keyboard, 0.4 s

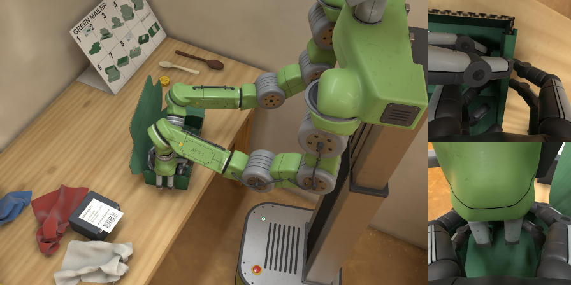R -129 1220 830, -14 54 -83, -99 0 17, 74, tips 18 -45 146, 18 45 146, -18 44 147, -18 -45 147. L -126 1260 814, 0 100 0, -11 0 -99, 27, tips 18 21 146, 18 -22 146, -18 -21 146, -18 22 146. Base. Camera 2113, 2 79 61, 100 -2 0

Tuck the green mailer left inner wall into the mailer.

R> z3 L> a3 r47 s6 z4 thumb 0 1 0 index 0 -2 1 middle 0 -1 0 ring 0 1 0
